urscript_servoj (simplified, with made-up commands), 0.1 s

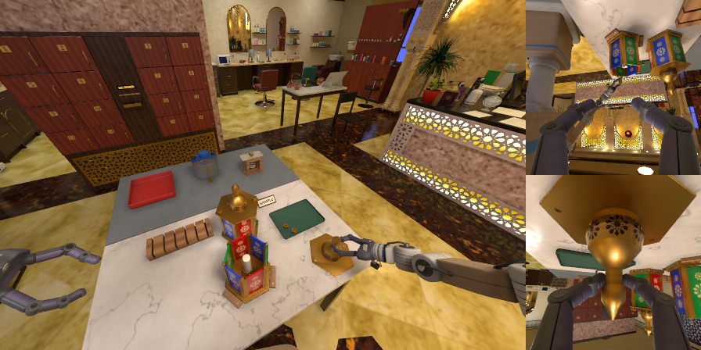R joints 29 55 -80 63 7 25 -33, 437 -374 89, 63 52 -58, -64 77 1, 18, tips 0 -17 146, 0 18 146. L joints 80 90 -86 109 -54 46 -51, 304 327 378, 9 -82 -57, 99 11 0, 49, tips 0 33 146, 0 -32 147. Torso joints 684. Base. Camera 99 -13 765, 77 -12 -63, -15 -99 0
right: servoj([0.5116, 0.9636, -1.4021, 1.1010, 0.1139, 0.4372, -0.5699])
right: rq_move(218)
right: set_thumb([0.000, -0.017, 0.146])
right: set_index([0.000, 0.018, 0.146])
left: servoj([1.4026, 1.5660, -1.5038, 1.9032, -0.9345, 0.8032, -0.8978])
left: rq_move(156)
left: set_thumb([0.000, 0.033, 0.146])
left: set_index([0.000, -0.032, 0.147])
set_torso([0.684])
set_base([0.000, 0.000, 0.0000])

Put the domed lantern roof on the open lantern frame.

right: servoj([0.5292, 1.0349, -1.3968, 1.2203, 0.0951, 0.3874, -0.5627])
right: rq_move(250)
right: set_thumb([0.000, 0.009, 0.133])
right: set_index([0.000, -0.017, 0.127])
left: servoj([1.4023, 1.5685, -1.5041, 1.9055, -0.9336, 0.8032, -0.8984])
left: rq_move(155)
left: set_index([0.000, -0.033, 0.146])
set_base([0.000, 0.000, 0.0003])
